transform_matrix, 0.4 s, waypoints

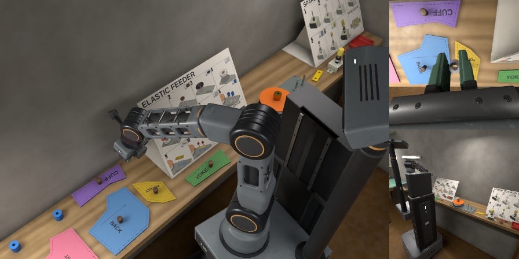R 262 -347 979, 10 -32 -94, -96 -29 -1, 17. Base. Camera 488 357 1906, -37 -55 -75, -83 55 0
matrix: 0.275 -0.956 0.104 0.262 -0.901 -0.294 -0.319 -0.347 0.335 -0.006 -0.942 0.979; gripper: 0.017
base: 0.000 0.000 0.000

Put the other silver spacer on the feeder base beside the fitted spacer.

matrix: 0.326 -0.938 0.117 0.119 -0.883 -0.347 -0.315 -0.358 0.336 -0.001 -0.942 0.995; gripper: 0.000
